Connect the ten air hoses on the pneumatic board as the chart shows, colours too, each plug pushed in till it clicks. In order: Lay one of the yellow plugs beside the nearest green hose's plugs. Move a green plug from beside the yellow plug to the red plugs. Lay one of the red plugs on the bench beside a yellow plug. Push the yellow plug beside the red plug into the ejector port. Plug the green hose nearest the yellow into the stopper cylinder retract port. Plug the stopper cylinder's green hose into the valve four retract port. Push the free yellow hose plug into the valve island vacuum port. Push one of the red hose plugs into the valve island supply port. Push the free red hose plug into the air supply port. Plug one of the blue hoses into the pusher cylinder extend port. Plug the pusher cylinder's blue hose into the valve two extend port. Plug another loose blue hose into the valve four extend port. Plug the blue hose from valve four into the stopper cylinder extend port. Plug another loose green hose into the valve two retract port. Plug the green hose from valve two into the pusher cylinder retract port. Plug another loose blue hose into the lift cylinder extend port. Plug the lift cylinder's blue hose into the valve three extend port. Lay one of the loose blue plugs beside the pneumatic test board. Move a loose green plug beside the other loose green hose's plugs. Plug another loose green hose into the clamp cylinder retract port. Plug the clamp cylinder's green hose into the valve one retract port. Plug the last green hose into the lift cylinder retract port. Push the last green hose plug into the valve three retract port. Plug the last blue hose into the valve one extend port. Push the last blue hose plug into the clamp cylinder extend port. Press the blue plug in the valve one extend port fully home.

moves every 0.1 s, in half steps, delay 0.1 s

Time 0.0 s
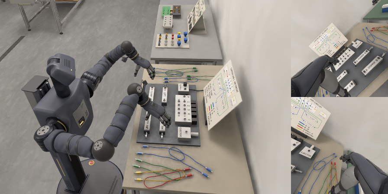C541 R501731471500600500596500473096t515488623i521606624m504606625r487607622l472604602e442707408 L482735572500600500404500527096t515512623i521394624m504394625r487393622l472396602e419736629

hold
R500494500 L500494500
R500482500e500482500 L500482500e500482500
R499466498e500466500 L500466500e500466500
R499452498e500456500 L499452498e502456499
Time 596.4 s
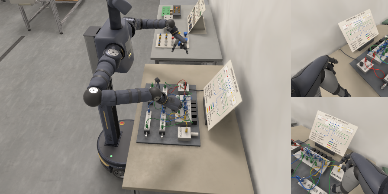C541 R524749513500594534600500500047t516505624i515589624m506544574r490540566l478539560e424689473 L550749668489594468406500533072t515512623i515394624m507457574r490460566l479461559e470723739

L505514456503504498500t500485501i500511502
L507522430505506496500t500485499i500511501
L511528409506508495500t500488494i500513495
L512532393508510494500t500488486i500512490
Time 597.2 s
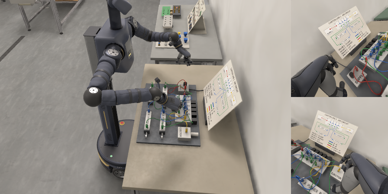C541 R524749513500594534600500500047t516505624i515589624m506544574r490540566l478539560e424689473 L554761633492597477410502544027t517482607i516424608m507457574r490460566l479461559e491741719

L512534383508512491500t500496500i500501500
L511534386508512491500t499500500i500502499m500500499r500500499l500500499
L511534386507510492500t500499500i501505500m499500500r500499500l500500501
L505542388507508492500i501505500l500500501
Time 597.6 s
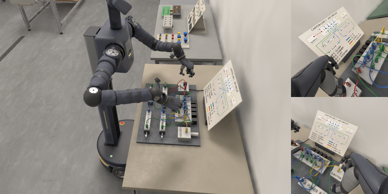C541 R524749513500594534600500500047t516505624i515589624m506544574r490540566l478539560e424689473 L557768608495599484415504552018t516476607i517429607m507457574r490460566l479461559e502750698

L500550394504508492500t501497500i501505500
L492558413502506493500t501497500
L485560434i500502500r500501500
L482552456t500500499i500502499l500500499
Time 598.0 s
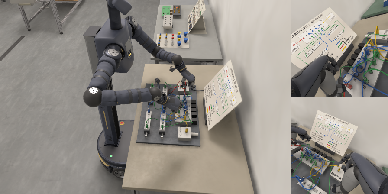C541 R524749513500594534600500500047t516505624i515589624m506544574r490540566l478539560e424689473 L557779587499599488418506557011t518472607i518435608m506457574r490459566l478461560e505754679

L483540475500500500500t500497498i501505498m501500498r500500497l501500497
L492522489t499500500i500501500m501500500r500500499l501500500
Lt500497500i500503500m500500499r500500499l500500499
Lt500500501i499497501m500500501r500500502l500500501
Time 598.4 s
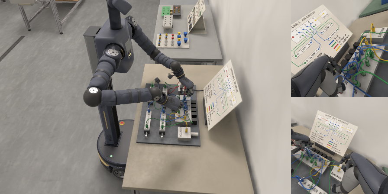C541 R524749513500594534600500500047t516505624i515589624m506544574r490540566l478539560e424689473 L554786581499599488418506557008t517471606i518438607m507457573r490460565l479461559e502757673

Ll500500501
hold
Lt500501500
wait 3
L500502500502508499500
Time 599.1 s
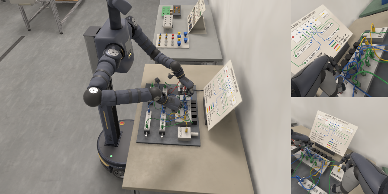C541 R524749513500594534600500500047t516505624i515589624m506544574r490540566l478539560e424689473 L554786581499599488418506557010t517471606i518435608m506457574r490460566l479461560e502757673

L498504497504518499500
L496506495509528498500
L497508492510536497500
L494510489510536497500
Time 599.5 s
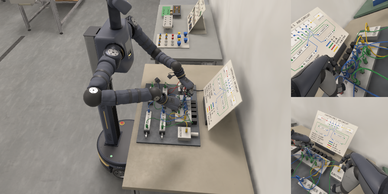C541 R524749513500594534600500500047t516505624i515589624m506544574r490540566l478539560e424689473 L554787581499600492425505567010t517471606i518435608m506457574r490460566l479461560e505755674

L493510490510532497500t500497500i500503500
L494510492506524498500t500498499i500502499r500500499
L495510494502514499500t500497500i500503500
L498506497502506499500t500497500i500504500
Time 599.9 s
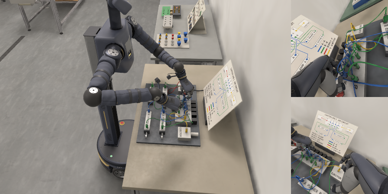C541 R524749513500594534600500500047t516505624i515589624m506544574r490540566l478539560e424689473 L553790579500600499443501582007t517469606i518437607m506457574r490460566l479461560e509752673

Lt500497501
Lt500499500i500500501
Lt500499499i500502499l500500499
Lt500499500i500501500r500500501l501500500
Lt500500499i500502499r499500500l501500500
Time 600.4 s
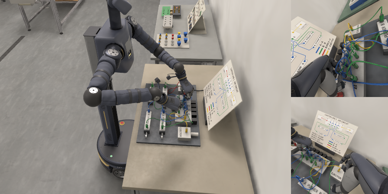C541 R524749513500594534600500500047t516505624i515589624m506544574r490540566l478539560e424689473 L552790579501600500445500584002t517466606i518441607m507457574r490460566l479461559e509752673

Lt501497498i501505498m500500498r500500498l500500498
Lt501494497i502507497m500500497r500500497
L498504501i501506498m500500497r500500497l500500497
L498508501t500495498m500500497r500500497l501499497
Li500505498m500500497r500500497
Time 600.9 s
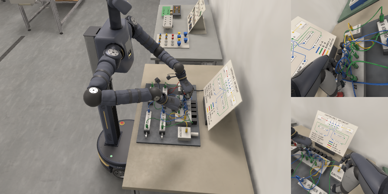C541 R524749513500594534600500500047t516505624i515589624m506544574r490540566l478539560e424689473 L552791579501600500445501584000t518464605i519444606m507457571r490460563l479461557e509752673

Lt500495499m500500497r500500497l501499498
Lm500500497r500500497l500500498
Lm500500497l500500498
Lm500500497r500499497l500500498
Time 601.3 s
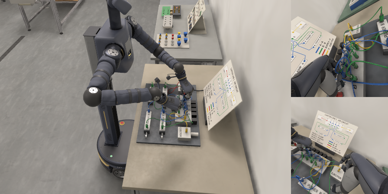C541 R523749513500594534600500500047t516505624i515589624m506544574r490540566l478539560e424689473 L552791579501600500445501584000t518463605i519444606m507457567r490460560l479460554e509752673

Lm500500497l500499498
L501508502m500499498
L500514503r500499499
L498520504m500498499r499498499l500499499
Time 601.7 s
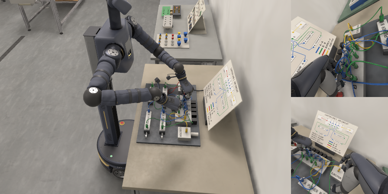C541 R523749513500594534600500500047t516505624i515589624m506544574r490540566l478539560e424689473 L552791579501600500445501584000t518463605i519444606m507457564r490459557l479459552e509752673

L499526506501500502500
L500528507
L498526507i501505499
L496530508
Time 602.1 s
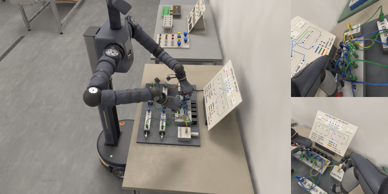C541 R523749513500594534600500500047t516505624i515589624m506544574r490540566l478539560e424689473 L552792579501600499446502584000t517463604i519444605m507455563r490458556l478458551e509752673

L496532508
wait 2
L498532507
L499532506
hold
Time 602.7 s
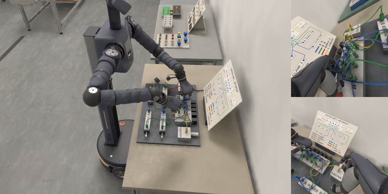C541 R523749513500594534600500500047t516505624i515589624m506544574r490540566l478539560e424689473 L552793579501600498445502584000t518463603i519444605m507454563r490457556l478458551e508753674

L498532504
L498530504
L498522504
L497512502
L498504501
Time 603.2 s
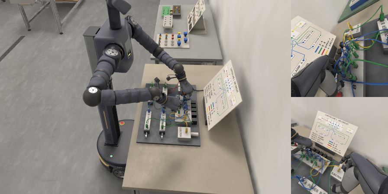C541 R523749513500594534600500501047t516505624i515589624m506544574r490540566l478539560e424689473 L552793579501600498445502584000t518463603i519444605m507455563r490457556l478458551e509753673

L498500501
L498500501
Lt501495498
Li501506498
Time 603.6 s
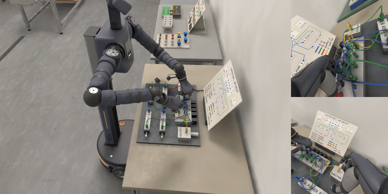C541 R524749513500594534600500500047t516505624i515589624m506544574r490540566l478539560e424689473 L552792579500600500445500584000t517463605i519444607m507454563r490457556l478458551e509752673

hold
Lt501494498
L498500501
hold
L500498500
hold
L500498500
L500496500
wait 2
Lt501493497i501507496
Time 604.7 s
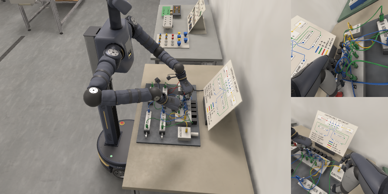C541 R524749513500594534600500500047t516505624i515589624m506544574r490540566l478539560e424689473 L552791579500600500445500584000t518463606i520444608m507454563r490457556l478458551e509752673

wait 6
Lt500495497i500505497m500501501r500500501l500500501
Lt500502501i500498499m500501505r500500503l501502503
Lt499510501i498489500m500502508r500502508l501502506
Lt499510499i498487500m500500506r500501506l501502506
L498498501t500511500m499500506r500501503l500501503
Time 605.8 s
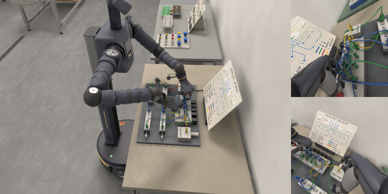C541 R524749513500594534600500500047t516505624i515589624m506544574r490540566l478539560e424689473 L552791579500600500445500584006t517468607i518437608m507456569r490459561l479460555e509752673

Lt500506500m499500505r500500502l500500502
Lt500503501r500500502l500500502
Lm500500501r500500502
Lt499506500i499493500r500500502
L500496500r500501501
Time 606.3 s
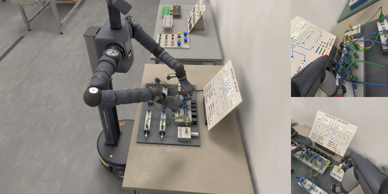C541 R524749513500594534600500500047t516505624i515589624m506544574r490540566l478539560e424689473 L552791579500600500445500584018t517476607i517430608m506456574r490459565l478461559e509752673

L500490500t499506500i499494500
L500484500t499509508i499489511
L500480500t499512515i499490516
L500476500t500511514i500493512
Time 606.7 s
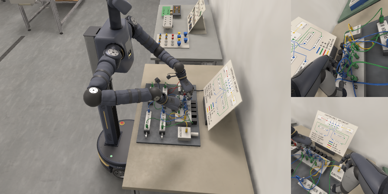C541 R524749513500594534600500500047t516505624i515589624m506544574r490540566l478539560e424689473 L552789579500600500445500584031t516484609i515421612m506456574r490460566l478461559e510752673

L498470501i500496505
L498466501t500502503
L501462502
L500458500t499501500
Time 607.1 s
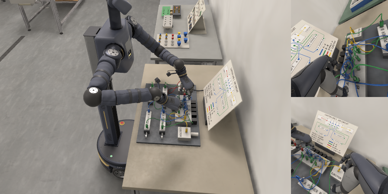C541 R524749513500594534600500500047t516505624i515589624m506544574r490540566l478539560e424689473 L552783579500600500445500584046t516495623i515411624m506456574r490460566l478461559e511750673

L500454500
L500450500t500501500
L499446526497496502500
L499442568495486506500
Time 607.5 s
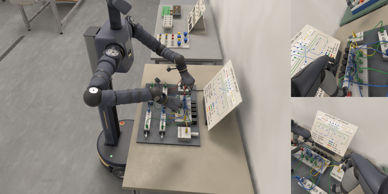C541 R524749513500594534600500500047t516505624i515589624m506544574r490540566l478539560e424689473 L552773579500600500445500584047t515496623i515411624m506456574r490460566l478461559e514747672

L500450606494478509500e491488587
L498464620493476510500
L499474621491476512500t500496495i500508488
L498478620491476512500t501490487i501512483
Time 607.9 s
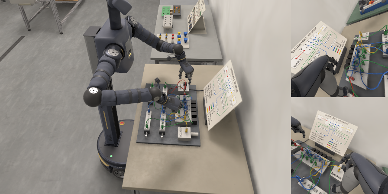C541 R524749513500594534600500501047t516505624i515589624m506544574r490540566l478539560e424689473 L552762598495600495434501575047t515496623i515411624m506456574r490460566l478461559e512745689

L498480620491476512500t500489484i501510485
L498480620490476510500t501489488i502509494
L499480621490476510500t501489494i501510499
L499480621492476509500t501490498i501507500
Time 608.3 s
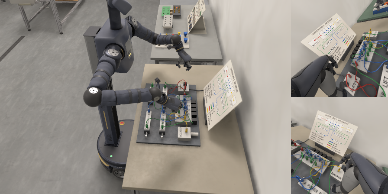C541 R524749513500594534600500500047t516505624i515589624m506544574r490540566l478539560e424689473 L551757624490598486422501562028t516483608i516425607m506456574r490460566l478461559e501741711

L498478620490476507500t501492500i501505500
L497478618488476507500t499503500i500501500
L496480611489476506500t499503500i500503499m500500498r500500498l501500499
L498482600492480506500t500499500i500502500m500500501r500500501l501500500e430422563
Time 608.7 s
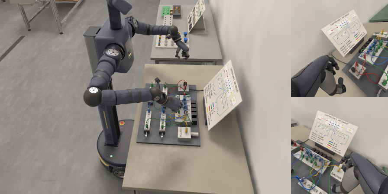C541 R524749513500594534600500500047t516505624i515589624m506544574r490540566l478539560e424689473 L551752649488596475412501547015t517474607i518433608m506456574r490460566l478461559e485729732

L499486578494484505500t501497500m500500501r500500501e444438542
L500490556495488504500t501496500
L500494533497494502500t500499499i500503499r500500499
Lt500498500i500501500r500499500
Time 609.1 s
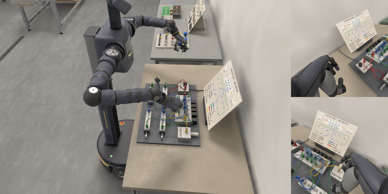C541 R523749513500594534600500500047t516505624i515589624m506544574r490540566l478539560e424689473 L550749667488594468406500535013t517474606i517434608m506457574r490460566l479461559e472715742

Lt500499499i500502499
Lt501499500i500499500
hold
Lt500500501i500499501
hold
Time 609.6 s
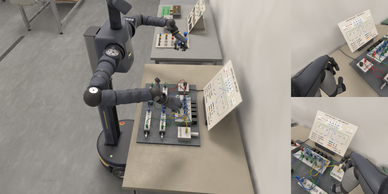C541 R524749513500594534600500500047t516505624i515589624m506544574r490540566l478539560e424689473 L550749668488594468406500534011t518472606i518434608m506456574r490459566l479461559e471715742

L500502503
hold
L500502500
hold
hold
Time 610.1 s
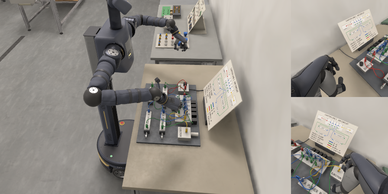C541 R524749513500594534600500500047t516505624i515589624m506544574r490540566l478539560e424689473 L550749669488594468406500534011t517472607i518434608m506456574r490459566l479461559e471715742

hold
hold
hold
hold
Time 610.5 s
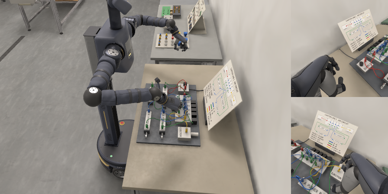C541 R524749513500594534600500500047t516505624i515589624m506544574r490540566l478539560e424689473 L550749669488594468406500534011t517472607i518434608m506456574r490459566l479461559e471715742

hold
hold
hold
hold
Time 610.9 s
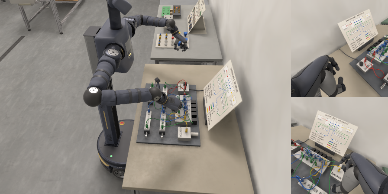C541 R524749513500594534600500500047t516505624i515589624m506544574r490540566l478539560e424689473 L550749669488594468406500534011t517472607i518434608m506456574r490459566l479461559e471715742

done
